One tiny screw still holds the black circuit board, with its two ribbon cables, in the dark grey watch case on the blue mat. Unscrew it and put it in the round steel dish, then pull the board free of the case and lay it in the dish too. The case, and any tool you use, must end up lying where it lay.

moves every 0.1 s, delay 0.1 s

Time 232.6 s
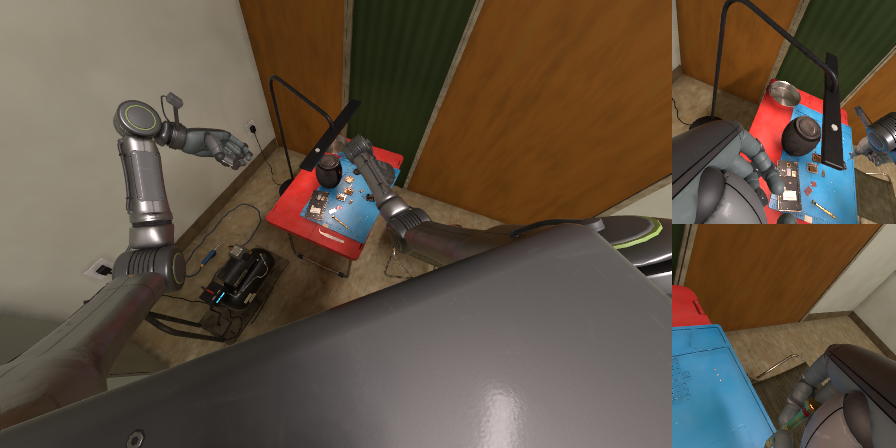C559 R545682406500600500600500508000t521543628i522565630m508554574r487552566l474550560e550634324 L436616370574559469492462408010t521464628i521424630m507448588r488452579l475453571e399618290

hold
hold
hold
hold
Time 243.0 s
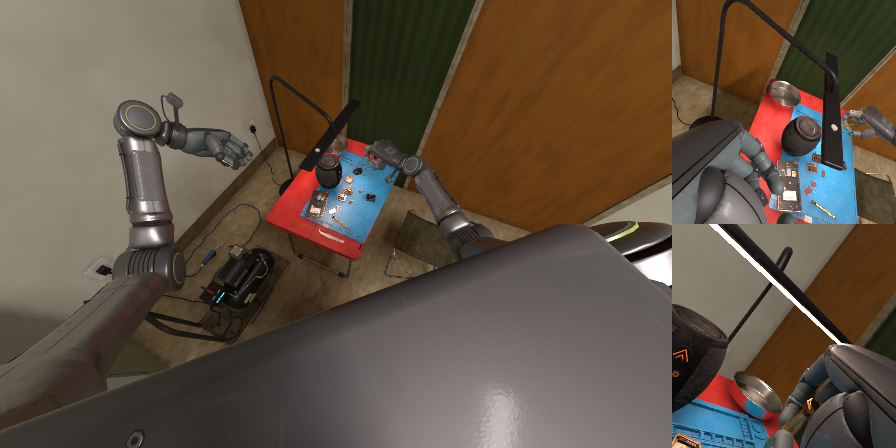C559 R535672434467583544446445563000t521543628i522564630m508554574r487552566l474550560e590635314 L436616371574559469492462408010t521464628i521424630m507448588r488452579l475453571e399618290

R499497507505486499500
R499497504504490499500
hold
Rt501507497i502493496
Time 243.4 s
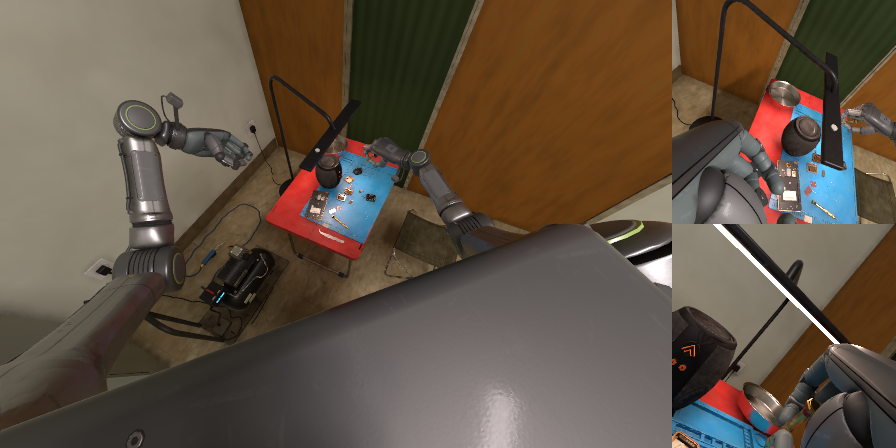C559 R534672436462582544438443553000t521543628i522564630m508554574r487552566l474550560e590632319 L436616370574559469492462408010t521464628i521424630m507448588r488452579l475453571e399618289

Rt501505498i501495498
R500498499
hold
hold
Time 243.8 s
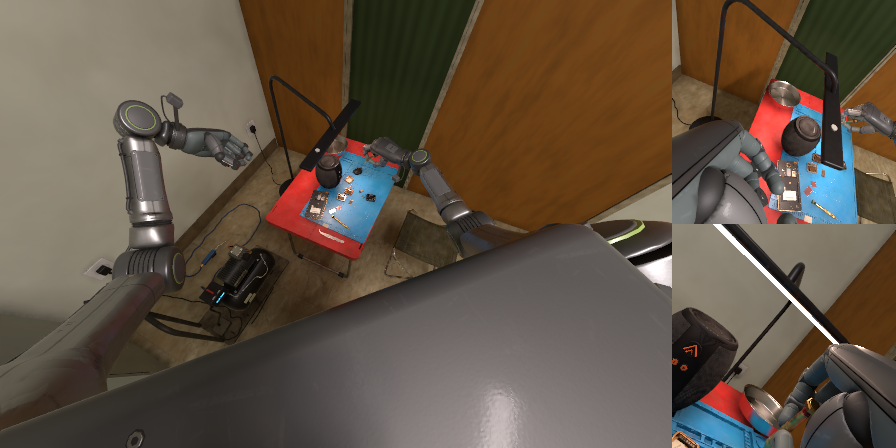C559 R534672436462582544437443553000t521543628i522565630m508554574r487552566l474550560e590632320 L436616370574559469492462408010t521464628i521424630m507448588r488452579l475453571e399618290

hold
hold
hold
R499498498
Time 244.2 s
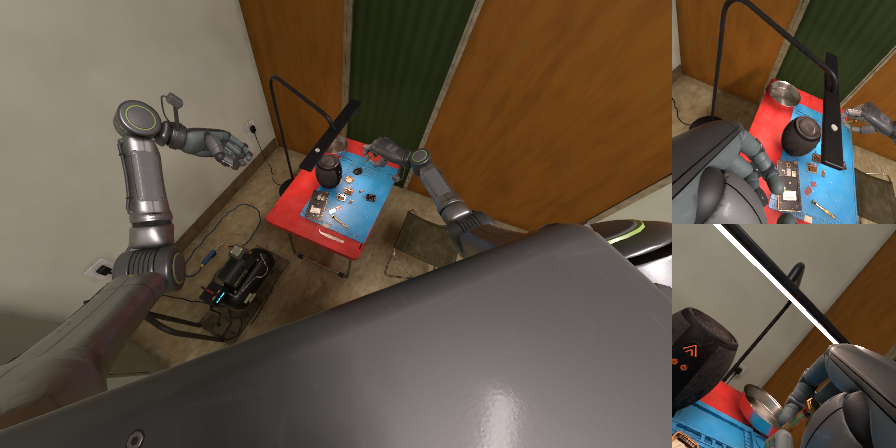C559 R534672436462582544437443553000t521543628i522565630m508554574r487552566l474550560e590632320 L436616370574559469492462408010t521464628i521424630m507448588r488452579l475453571e399618290

hold
hold
R500498499
hold
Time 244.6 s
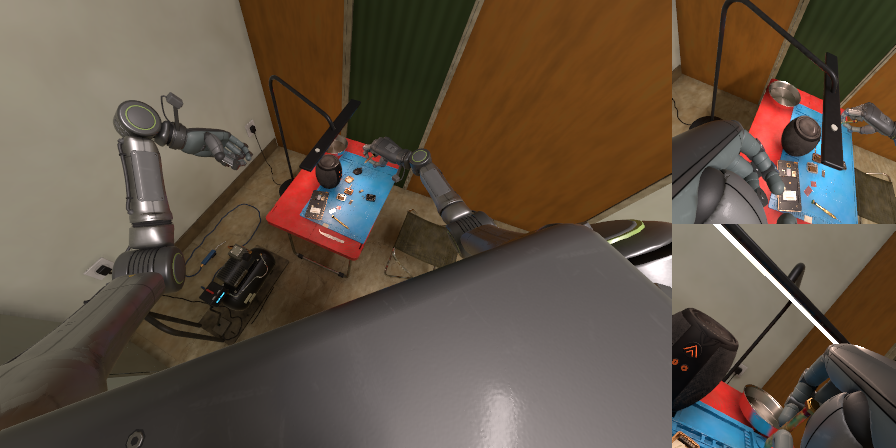C559 R534672436462582544437443553000t521543628i522565630m508554574r487552566l474550560e590632319 L436616370574559469492462408010t521464628i521424630m507448588r488452579l475453571e399618290

hold
hold
hold
hold
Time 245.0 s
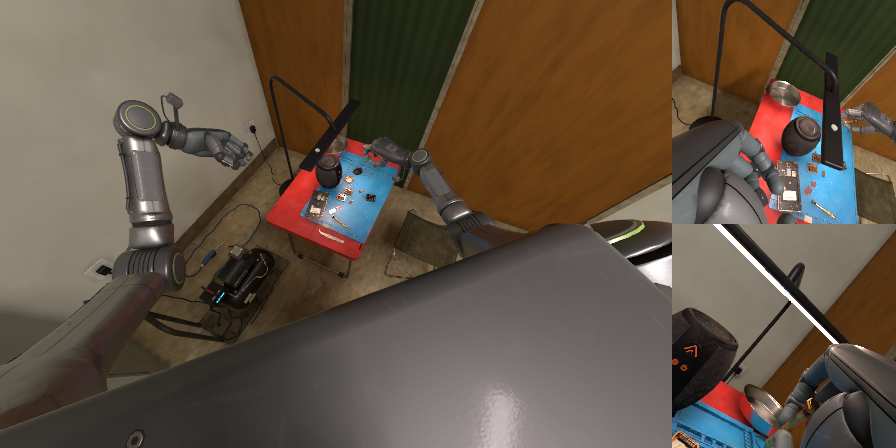C559 R534671436462582544437443553000t521543628i522565630m508554574r487552566l474550560e590632319 L436616370574559469492462408010t521464628i521424630m507448588r488452579l475453571e399618290

hold
hold
hold
hold
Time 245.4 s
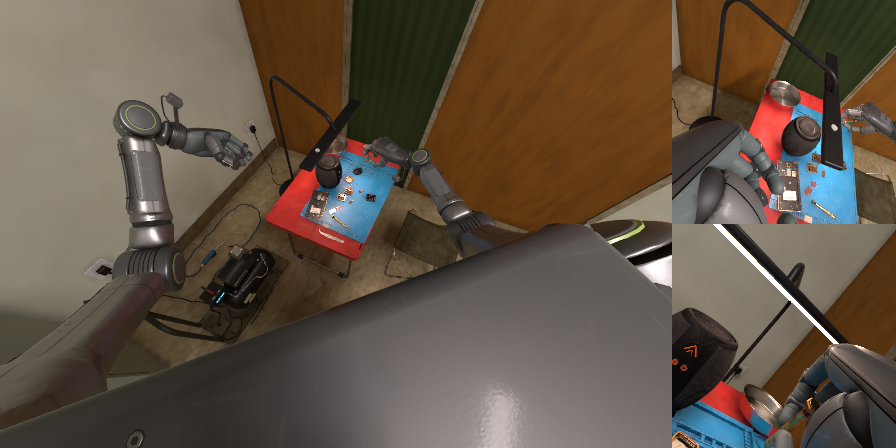C559 R534671436462582544437443553000t521543628i522565630m508554574r487552566l474550560e590632319 L436616370574559469492462408010t521464628i521424630m507448588r488452579l475453571e399618290

Re500504502 Le499502503
R499497499
Re502509501 Le497505505
Re503510502 L499498499e497505505
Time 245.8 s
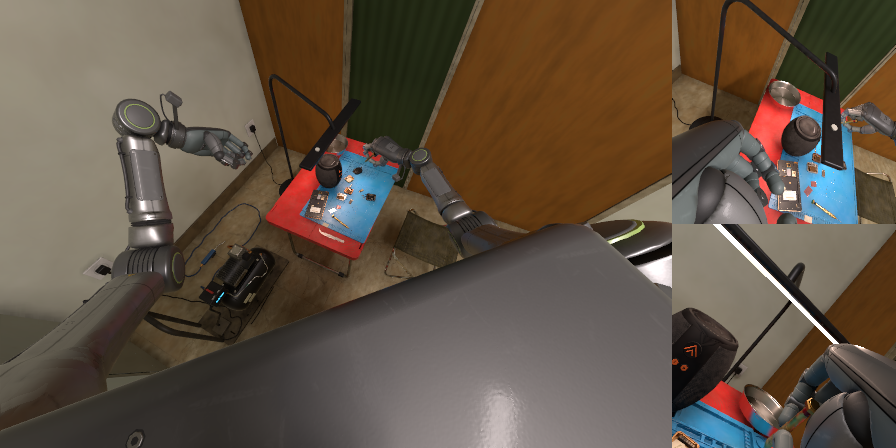C559 R534670436462582544437443553000t521543628i522565630m508554574r487552566l474550560e591632319 L436615371574559469492462408010t521464628i521424630m507448588r488452579l475453571e399618290

Re503512502 Le497507506
R500498499e504513502 Le496507507
Re504514502 L500498499e496508507
Re505516502 Le496509508
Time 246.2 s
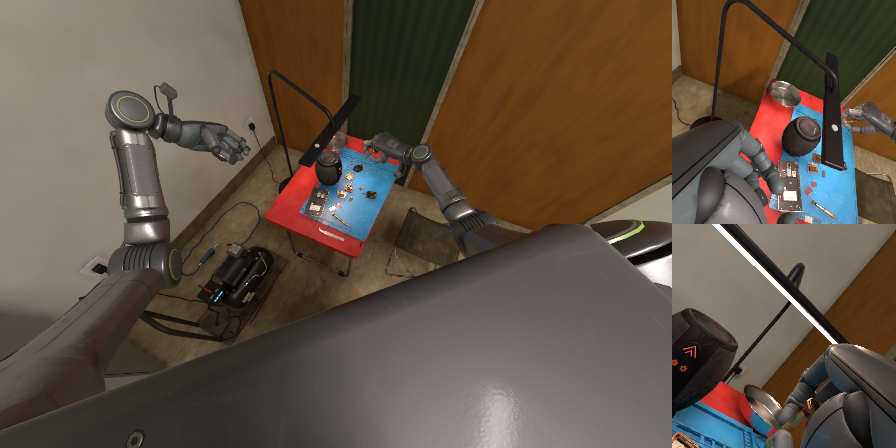C558 R531666441462582543437443552000t521543628i522565630m508554574r487552566l474550560e590632325 L433611375575559470493462408010t521464628i521424630m507448588r488452579l475453571e396616296

Re505517503 Le496509508
Re506518503 Le495510509
Re506519504 Le494511509
Re507520504 Le494511510
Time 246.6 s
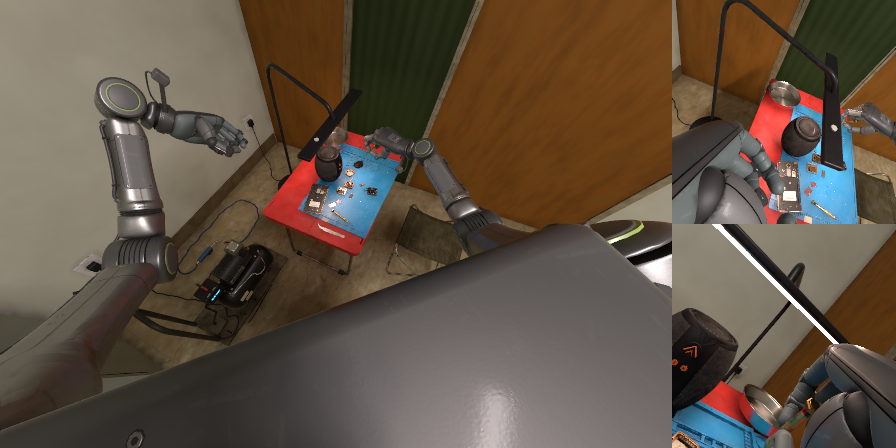C559 R532659433462582543437443552000t521543628i522565630m508554574r487552566l474550560e593629317 L435604366575559470493462408010t521464628i521424630m507448588r488452579l475453571e396612289

Re507521505 Le494511510
Re507521505 Le494511510
Re507521506 Le494511510
Re507521506 Le494511511
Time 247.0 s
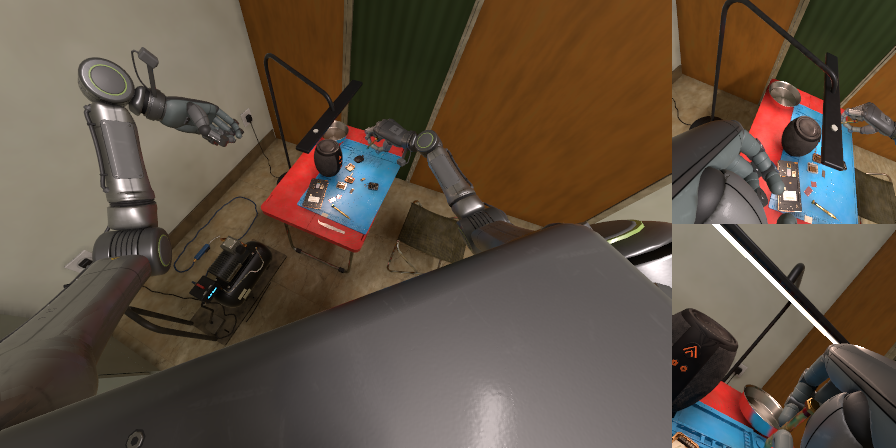C558 R536652436462582544437443553000t521543628i522565630m508554574r487552566l474550560e599630321 L438597372574560469492462408010t521464628i521424630m507448588r488452579l475453571e396609298

Re507521507 Le494511511
Re506521507 Le494510511
Re506520508 Le494510510
Re506519508 Le494509510
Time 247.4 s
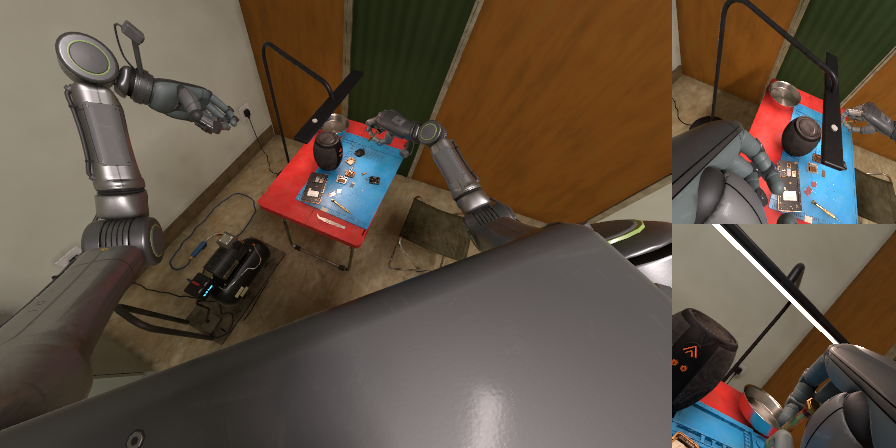C558 R534643438462582543437443552000t521543628i522565630m508554574r487552566l474550560e600627326 L436587373575559470493462408010t521464628i521424630m507448588r488452579l475453571e393603302

Re506519508 Le495509510
Re505519508 Le495509510
Re505518509 Le495509510
Re505518509 Le495508509
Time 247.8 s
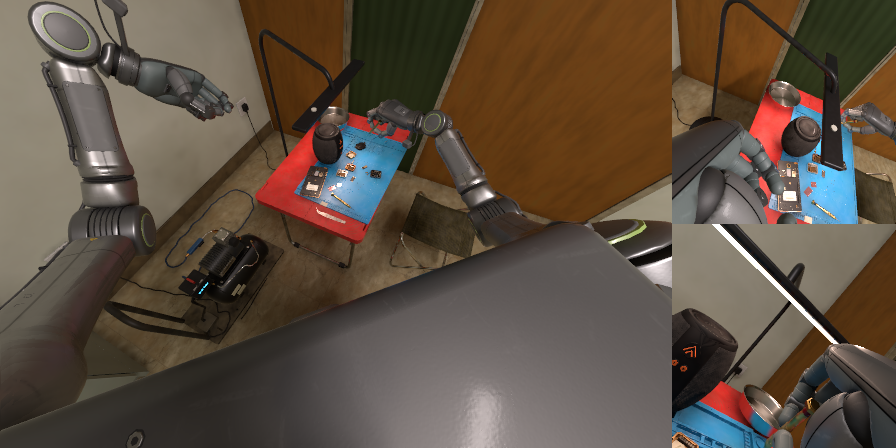C558 R537634439462582544437443553000t521543628i522565630m508554574r487552566l474550560e605623327 L439579373574559470493462408010t521464628i521424630m507448588r488452579l475453571e395597304

Re505518509 Le495508509
Re505518509 Le496508509
Re505517510 Le496508509
Re504517510 Le496507509
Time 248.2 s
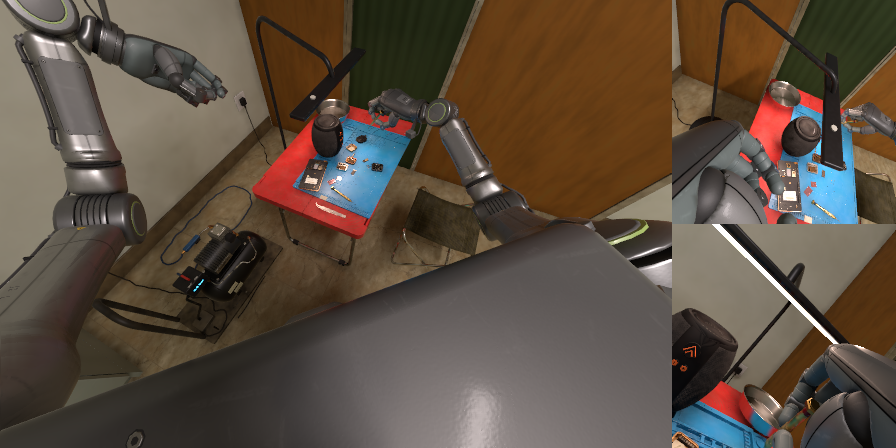C559 R534626437462582544437443553000t521543628i522565630m508554574r487552566l474550560e604620328 L436571372574559469493462408010t521464628i521424630m507448588r488452579l475453571e389591306

Re504517510 Le497507508
Re504516510 Le497507508
Re504516510 Le497506508
Re503516510 Le497507508
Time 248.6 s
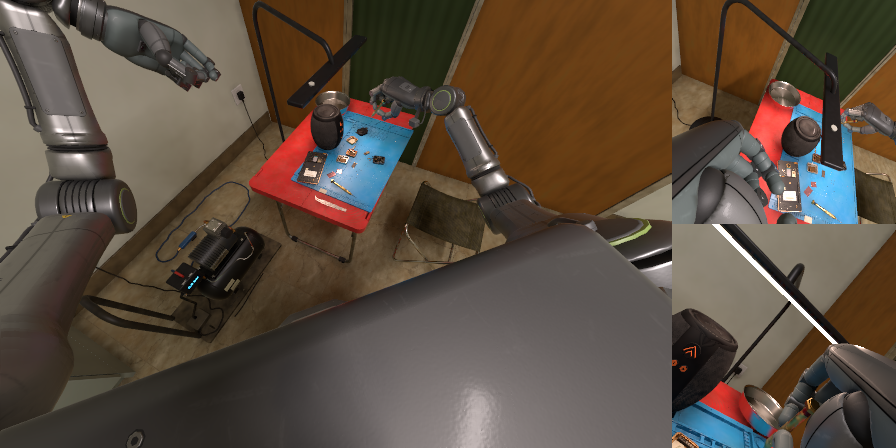C559 R531614437461582543436443552000t521543628i522565630m508554574r487552566l474550560e606615333 L435559370575559471494462408010t521464628i521424630m507448588r488452579l475453571e388582307

R500498499500500500500e503516511 Le498506508
Re503516510 Le498506507
R500499499e502514509 Le498505506
Re501512508 Le499505505
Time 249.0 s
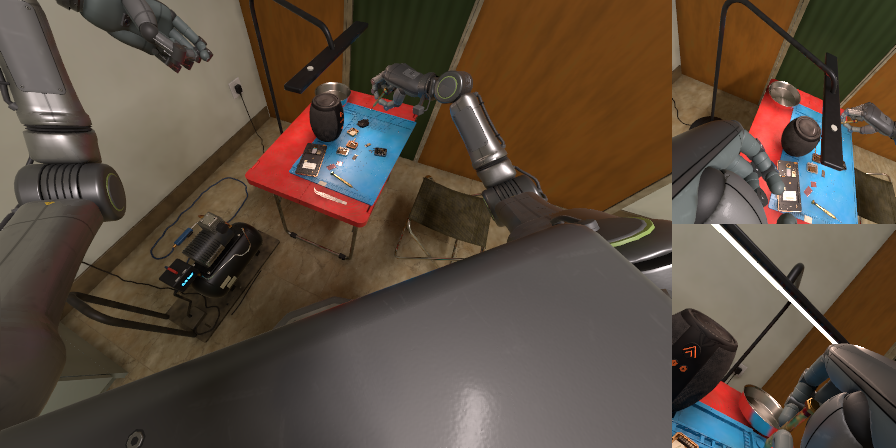C559 R536607436462582543437443552000t521543628i522565630m508554574r487552566l474550560e611612334 L438552370575559470493462408010t521464628i521424630m507448588r488452579l475453571e390577309

Re500510507 Le499504504
Re500509506 L500500498e500504503
Re499508505 Le500504503
Re499507505 Le500503502
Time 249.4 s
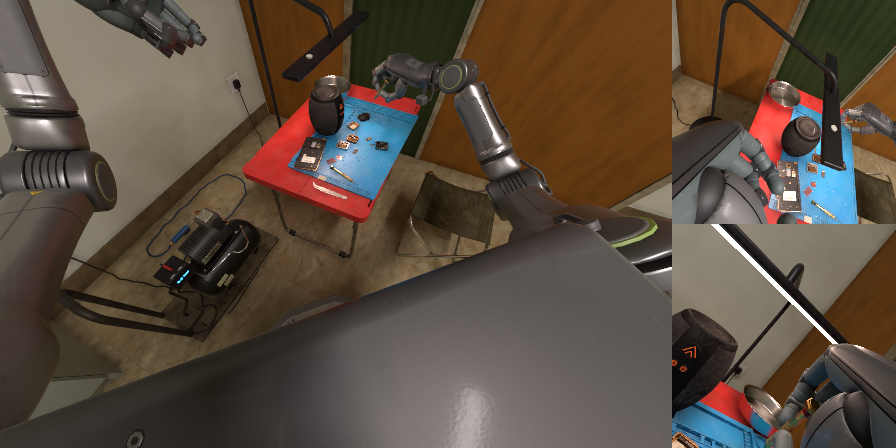C559 R533600436462582544438443553000t521543628i522565630m508554574r487552566l474550560e607608334 L435545371574559469492462408010t521464628i521424630m507448588r488452579l475453571e385571312

L499500499
R499499499e498505503 L499500499e500502502
Re498504503
hold
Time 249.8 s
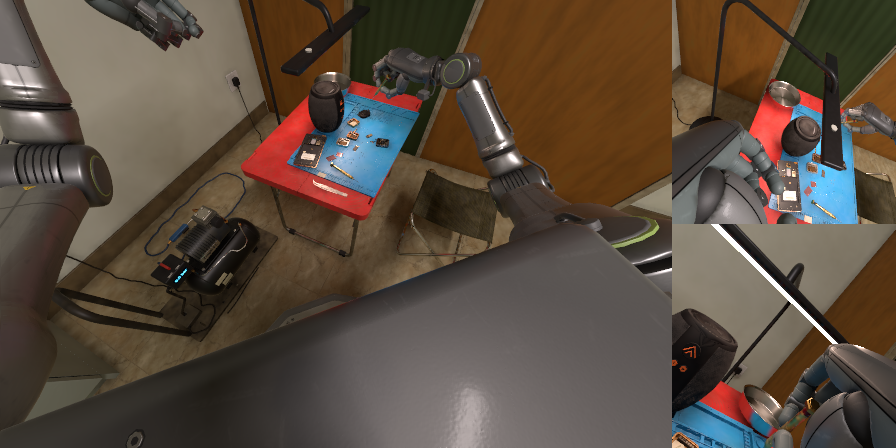C559 R536598438462582543437443553000t521543628i522565630m508554574r487552566l474550560e611607338 L438543372575559470493462408010t521464628i521424630m507448588r488452579l475453571e389569313

hold
hold
R500499499t500504498i501495496l500500501
hold
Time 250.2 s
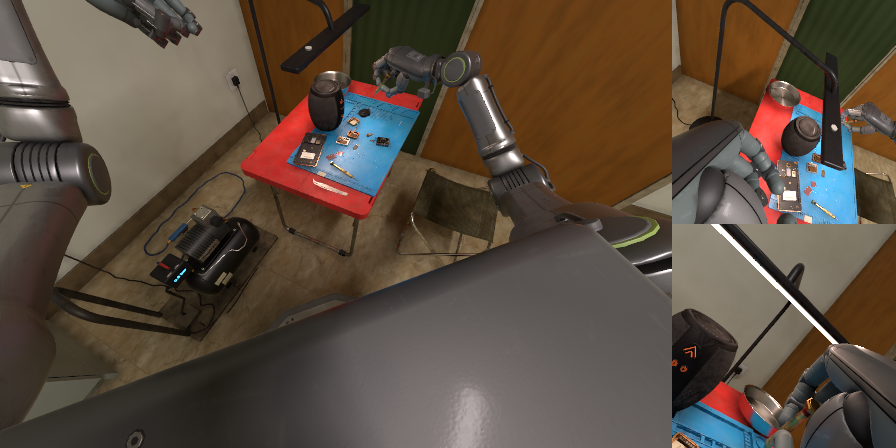C559 R531596441462582543437443552000t521543628i522565630m508554574r487552566l474550560e607605342 L433541375575559470493462408010t521464628i521424630m507448588r488452579l475453571e384567316

hold
hold
R491500510
R482501521
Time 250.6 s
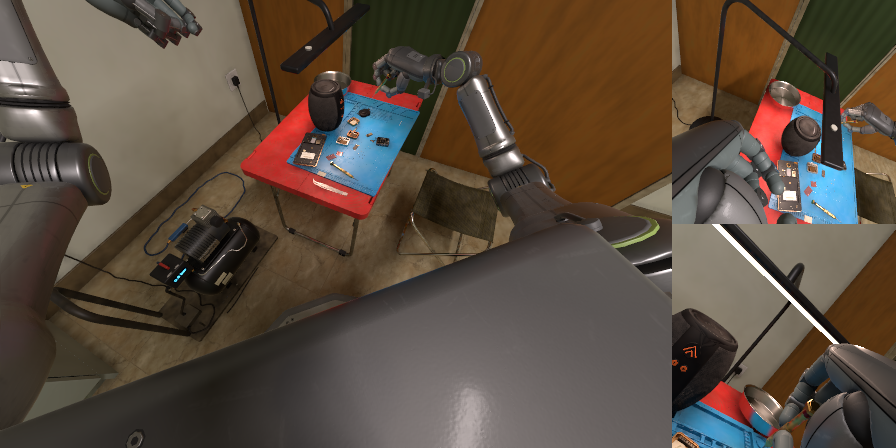C559 R530596442462582543437443552000t521543628i522564629m508554574r487552567l473550561e606605342 L433541375575559470493462408010t521464628i521424630m507448588r488452579l475453571e384567316

R471501533
R466502540
R463502544t500506497i501494497l501500500
R461502546t500507497i501493497
